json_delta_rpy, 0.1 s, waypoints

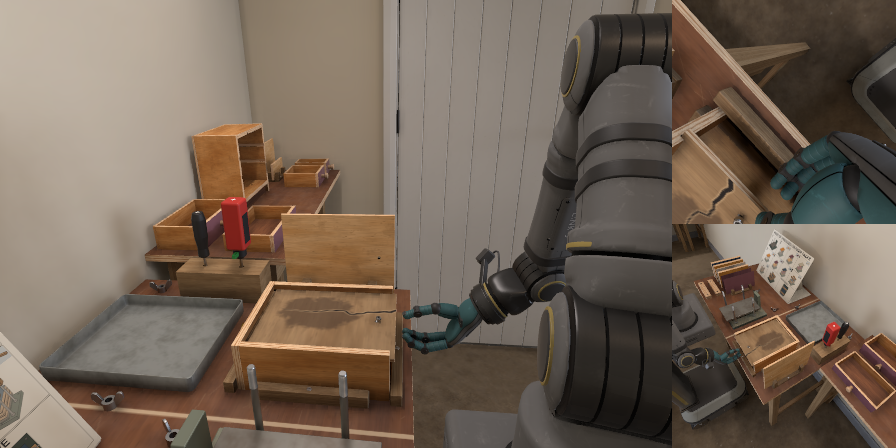R 211 -293 71, 100 -1 -1, -1 0 -100, 22, tips 13 22 104, 17 57 105, 4 57 105. Base. Camera 235 296 479, 14 -92 -36, -99 -14 -4

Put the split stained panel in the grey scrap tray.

{"arm": {"position": {"x": 33.1, "y": -0.4, "z": -0.2}, "rotation": {"roll": -0.3, "pitch": 0.0, "yaw": 0.3}, "grip": 0.28, "thumb": {"thumb_x": 0.1, "thumb_y": -0.2, "thumb_z": 0.0}, "index": {"index_x": 0.8, "index_y": -0.5, "index_z": -0.4}, "middle": {"middle_x": 0.0, "middle_y": 0.2, "middle_z": 0.1}}}
